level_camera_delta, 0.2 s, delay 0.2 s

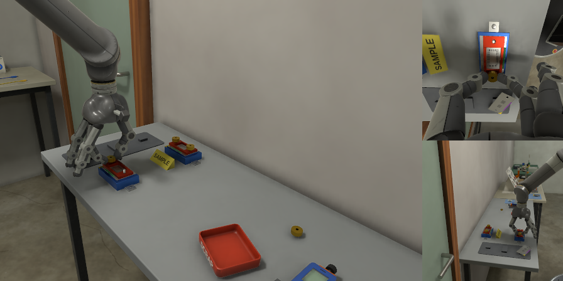R -257 399 768, 0 100 0, -75 0 -66, 17, tips 0 -21 175, 30 100 175, 0 19 177, -30 97 176. Camera 457, 2 41 91, 100 -4 0

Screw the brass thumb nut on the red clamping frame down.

R500499500501493499504t500498500i500500500m500503500r500500500
